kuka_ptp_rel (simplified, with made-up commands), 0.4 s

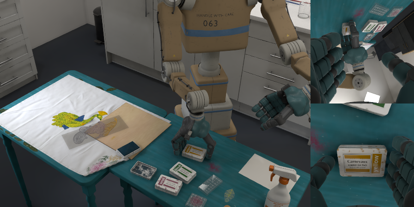R joints 30 5 78 6 -103 132, 572 -217 32, 5 -1 -100, -56 -83 -2, 108, tips 0 -69 180, 43 65 184, 14 65 184, -14 65 184, -43 65 184. L joints 55 14 53 67 -96 171, 663 38 242, -4 -77 -64, 91 -30 29, 76, tips 0 53 180, 43 -49 183, 14 -49 183, -14 -49 183, -43 -49 183. Torso joints 530. Camera 1686 -539 1147, -79 11 -60, 14 99 -1

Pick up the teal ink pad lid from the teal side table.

R: PTP_REL {A1 0.41, A2 2.43, A3 5.79, A4 2.04, A5 -4.68, A6 0.83}
R: GRIP(109.0)
L: GRIP(76.9)
